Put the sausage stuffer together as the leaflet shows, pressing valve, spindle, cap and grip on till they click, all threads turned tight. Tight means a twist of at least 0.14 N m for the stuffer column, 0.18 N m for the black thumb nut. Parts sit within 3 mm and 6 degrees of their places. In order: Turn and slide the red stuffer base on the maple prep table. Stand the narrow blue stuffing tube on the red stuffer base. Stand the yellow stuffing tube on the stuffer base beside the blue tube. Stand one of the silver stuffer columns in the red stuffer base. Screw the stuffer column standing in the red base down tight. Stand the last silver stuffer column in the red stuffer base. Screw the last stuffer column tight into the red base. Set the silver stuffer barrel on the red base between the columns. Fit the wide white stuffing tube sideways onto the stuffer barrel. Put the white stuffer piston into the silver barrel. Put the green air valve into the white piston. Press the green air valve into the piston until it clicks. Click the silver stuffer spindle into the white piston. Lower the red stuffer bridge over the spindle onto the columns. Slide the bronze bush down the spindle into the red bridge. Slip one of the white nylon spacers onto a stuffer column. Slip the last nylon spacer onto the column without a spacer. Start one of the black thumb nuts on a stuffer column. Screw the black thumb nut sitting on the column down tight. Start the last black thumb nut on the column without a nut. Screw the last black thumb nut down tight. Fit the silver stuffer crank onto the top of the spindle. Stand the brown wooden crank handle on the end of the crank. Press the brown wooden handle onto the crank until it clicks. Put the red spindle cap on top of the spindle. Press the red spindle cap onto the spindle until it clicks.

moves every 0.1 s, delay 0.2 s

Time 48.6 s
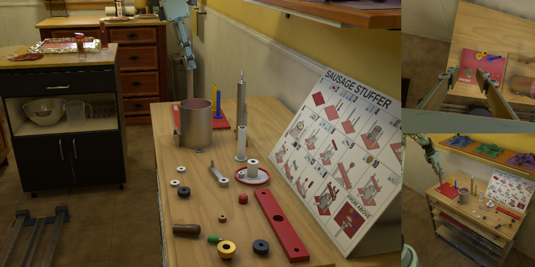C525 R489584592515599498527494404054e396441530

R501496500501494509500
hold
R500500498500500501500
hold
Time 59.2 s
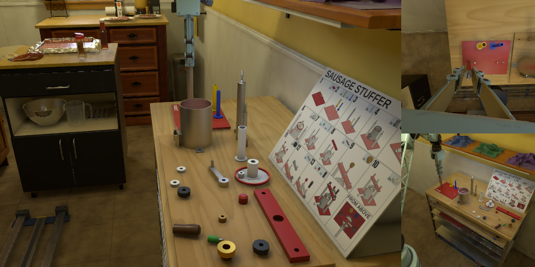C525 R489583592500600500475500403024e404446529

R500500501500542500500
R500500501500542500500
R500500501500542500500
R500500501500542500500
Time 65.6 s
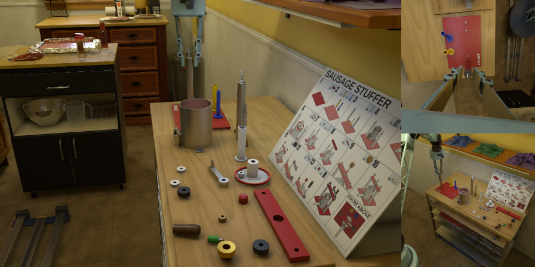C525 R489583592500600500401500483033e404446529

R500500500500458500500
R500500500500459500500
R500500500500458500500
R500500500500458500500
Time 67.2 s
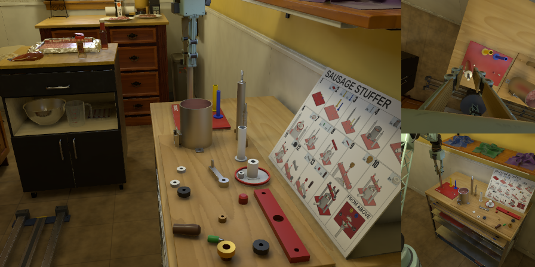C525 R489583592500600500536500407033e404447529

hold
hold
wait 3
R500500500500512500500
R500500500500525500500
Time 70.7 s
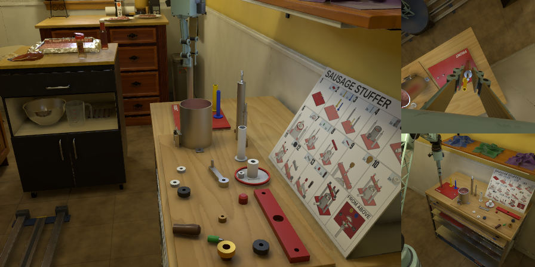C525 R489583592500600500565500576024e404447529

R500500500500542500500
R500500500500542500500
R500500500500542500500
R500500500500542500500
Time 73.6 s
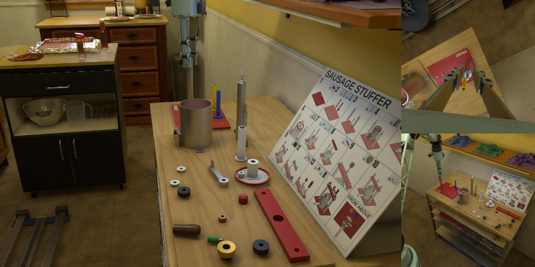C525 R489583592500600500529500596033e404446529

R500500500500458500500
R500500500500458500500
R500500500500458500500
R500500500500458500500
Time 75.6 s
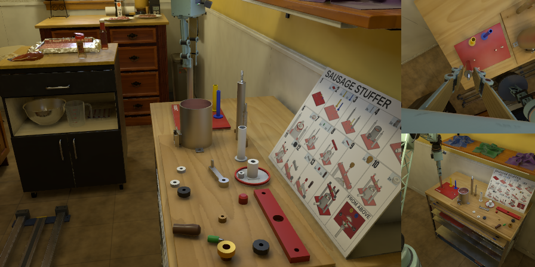C525 R489583592500600500471500404033e404446529

R500500500500463500500
R500500500500470500467
R500500500500483500500
R500500500500494500500
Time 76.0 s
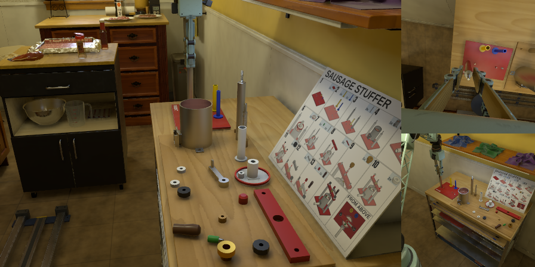C525 R489583592500600500532500405033e404446529

hold
hold
hold
R500500500500513500500
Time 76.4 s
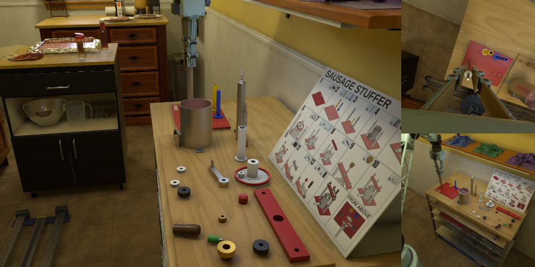C525 R489583592500600500537500407024e404447529

R500500500500526500500
R500500501500535500500
R500500501500539500500
R500500501500541500500
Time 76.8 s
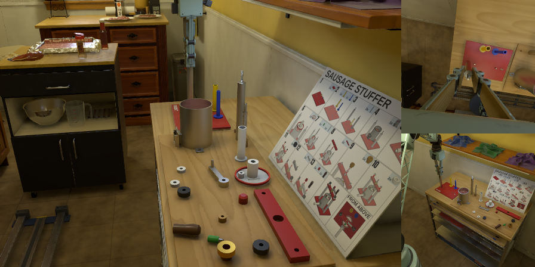C525 R489583592500600500498500400024e404447529

R500500500500542500500
R500500500500542500500
R500500501500542500500
R500500501500542500500
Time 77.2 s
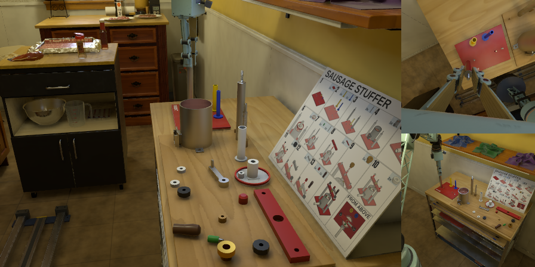C525 R489583592500600500447500415024e404447529

R500500501500542500500
R500500500500542500500
R500500500500542500500
R500500501500542500500
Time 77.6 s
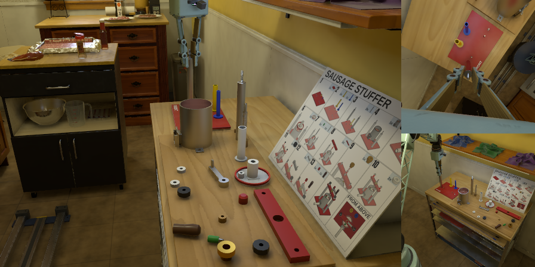C525 R489583592500600500405500470024e404447529

R500500501500542500500
R500500501500542500500
R500500501500542500500
R500500500500542500500
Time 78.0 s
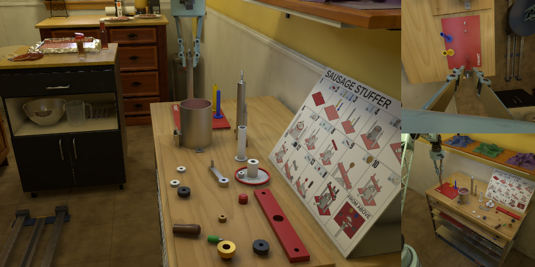C525 R489583592500600500405500532024e404447529

R500500500500542500500
R500500501500542500500
R500500501500542500500
R500500501500542500500
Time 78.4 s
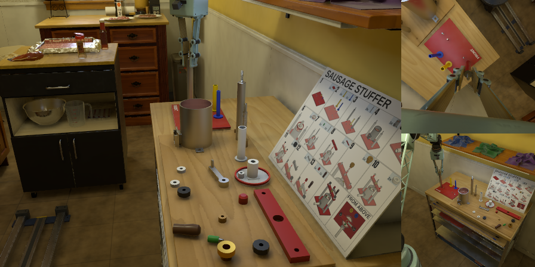C525 R489583592500600500436500577024e404447529

R500500500500542500500
R500500500500542500500
R500500501500542500500
R500500501500542500500
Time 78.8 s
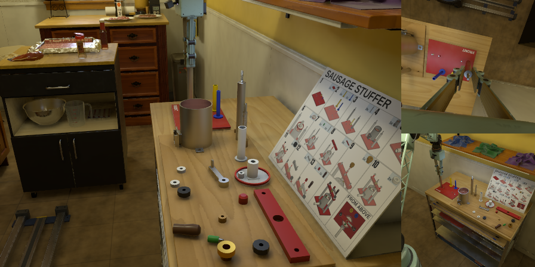C525 R489583592500600500493500600024e404447529

R500500501500542500500
R500500500500542500500
R500500500500542500500
R500500501500542500500
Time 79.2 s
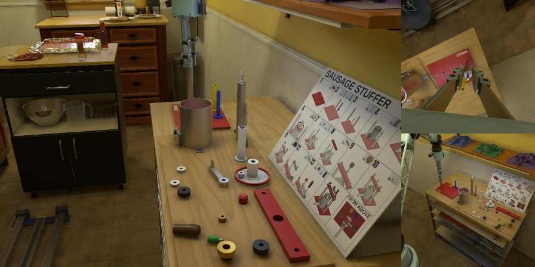C525 R489583592500600500560500580024e404447529

R500500501500542500500
R500500501500542500500
R500500500500542500500
R500500500500542500500
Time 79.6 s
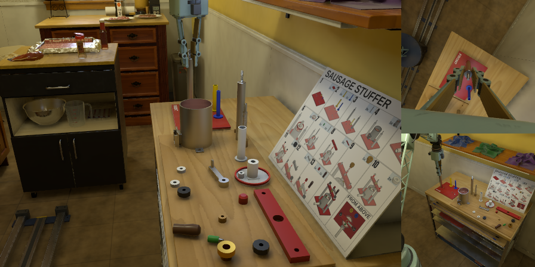C525 R489583592500600500593500537024e404447529

R500500501500542500500
R500500501500542500500
R500500501500541500500
R500500500500536500500
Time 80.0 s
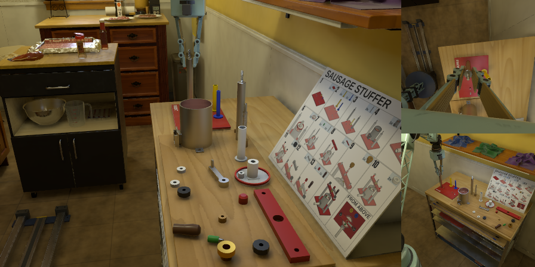C525 R489583592500600500595500468024e404447529

R500500500500530500510
R500500500500518500509
hold
hold
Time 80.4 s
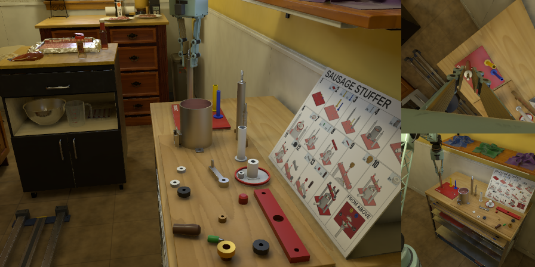C525 R489584592500600500578500437027e404447529

hold
hold
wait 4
R500500500500488500500
R500500500500475500500
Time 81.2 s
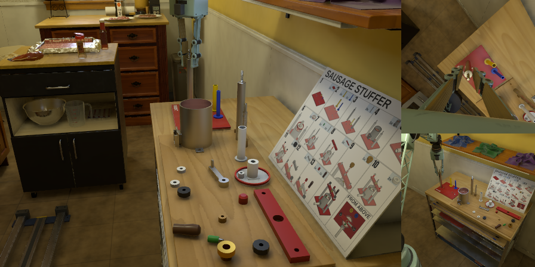C525 R489584592500600500578500437033e404447529

R500500500500466500500
R500500500500462500500
R500500500500460500500
R500500500500459500500
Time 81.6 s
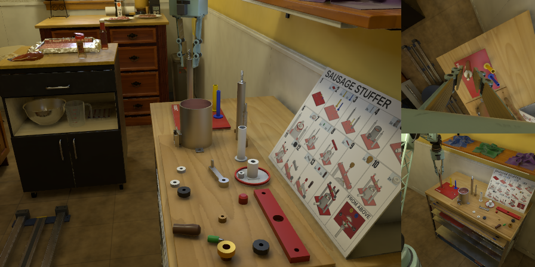C525 R489584592500600500596500471033e404447529

R500500500500459500500
R500500500500459500500
R500500500500459500500
R501500500500459500500
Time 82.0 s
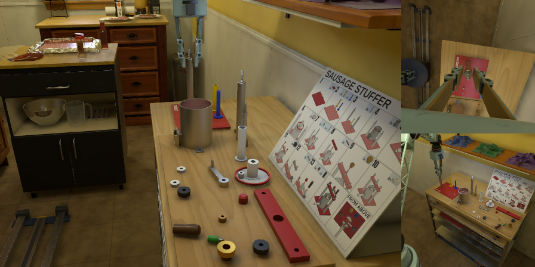C525 R489584592500600500595500530033e404447529

R501500500500459500500
R500500500500459500500
R499500500500459500500
R500500500500459500500
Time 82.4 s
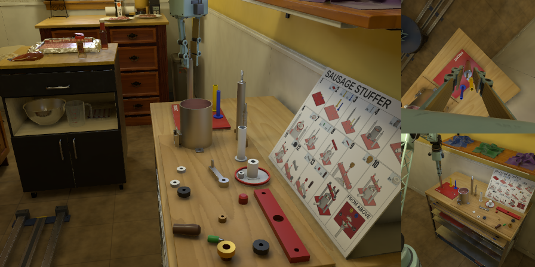C525 R489584592500600500560500580033e404447529

R500500500500459500500
R500500500500459500500
R500499500500459500500
R500500500500459500500
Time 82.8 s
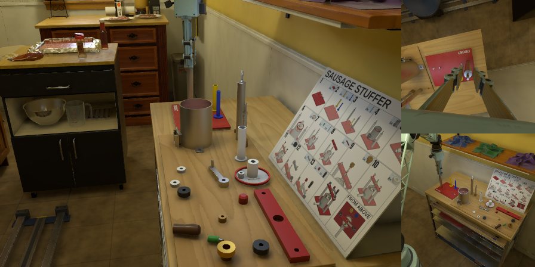C525 R489584592500600500496500600033e404447529

R500500500500459500500
R500500500500459500500
R500500500500459500500
R500500500500459500500
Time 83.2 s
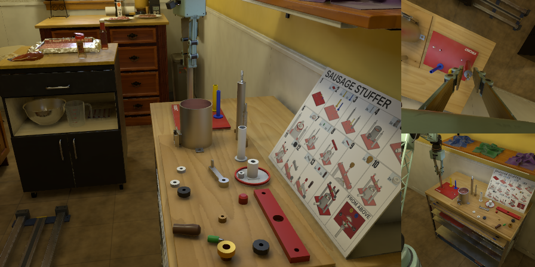C525 R489583592500600500439500579033e404447529

R500500500500459500500
R500500500500460500500
R500500499500460500500
R500500500500459499500
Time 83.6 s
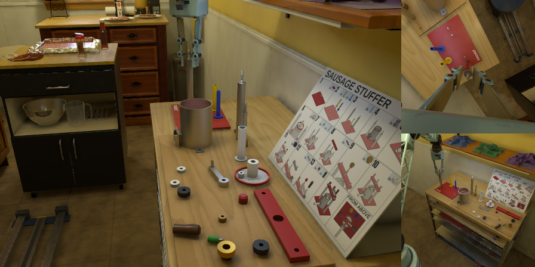C525 R489583592500600500407499537033e404447529

R500500500500459499500
R500500500500459500500
R500500500500459500500
R500500500500460500500
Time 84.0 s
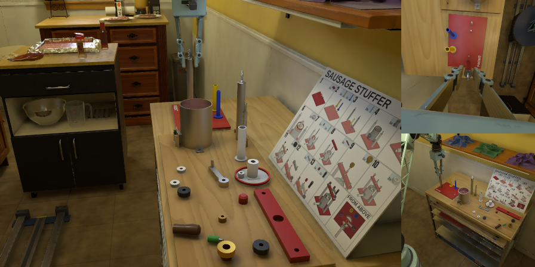C525 R489583592500600500405500470033e404446529

R500500500500464500500
R501500500500471500500
R500500500500483500500
hold
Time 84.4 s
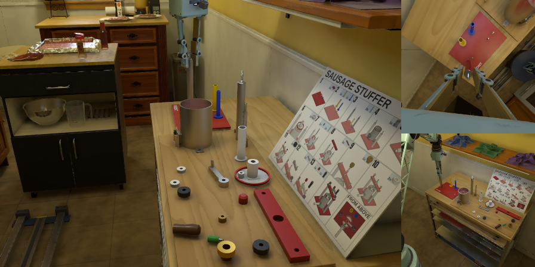C525 R489583592500600500430500429033e404447529

hold
R500500500500501500467
hold
hold
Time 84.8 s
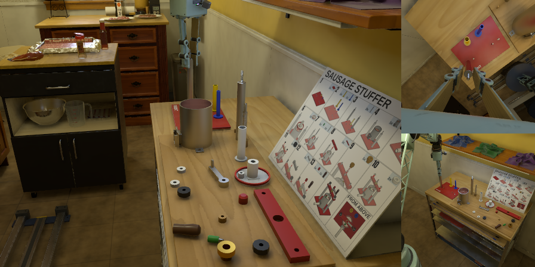C525 R489583592500600500437500422033e404447529

hold
hold
hold
hold
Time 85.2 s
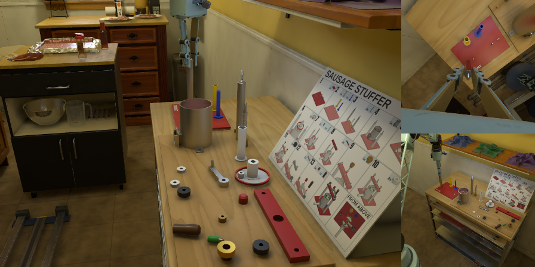C525 R489583592500600500437500422024e404447529

hold
R500500500500511500500
R500500500500523500500
R500500500500533500500
R500500500500537500500
R500500500500539500500
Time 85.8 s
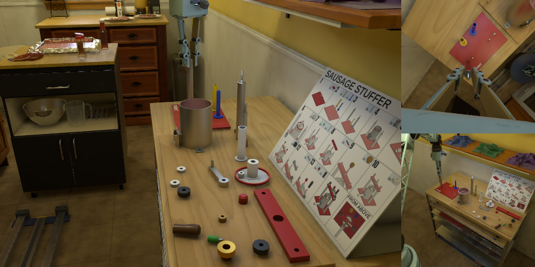C525 R489583592500600500417500444024e404446529

R500500500500540500500
R500500500500540500500
R500500500500539500500
R500500500500539500500
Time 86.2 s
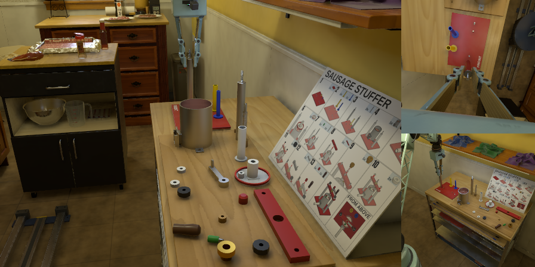C525 R489583592500600500400500500024e404446529

R500500500500540500500
R500500500500540500500
R501500500500539500500
R501500500500539500500
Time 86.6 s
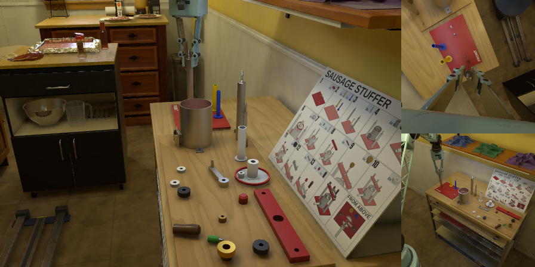C525 R489583592500600500417500556024e404446529

R500500500500540500500
R500500500500540500500
R501500500500540500500
R501500500500540500500
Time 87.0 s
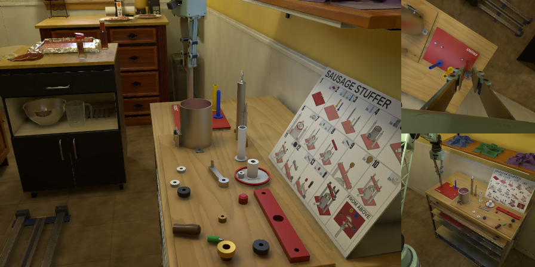C525 R489583592500600500468500595024e404446529

R500500500500541500500
R500500500500541500500
R500500500500540500500
R500500500500541500500
